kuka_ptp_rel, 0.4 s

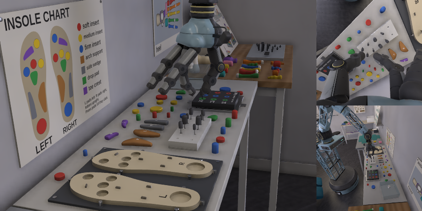R joints 16 39 18 106 -15 36 -59, 709 -3 925, 2 5 -100, 35 94 5, 22, tips 0 -24 176, 30 125 157, 0 22 179, -30 124 157. Torso joints 543. Base. Camera 154 814 1210, 61 -72 -32, -77 -64 -3

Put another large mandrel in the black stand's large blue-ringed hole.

PTP_REL {A1 -3.38, A2 1.61, A3 -1.35, A4 2.59, A5 -1.57, A6 -4.48, A7 2.81}
GRIP(22.4)
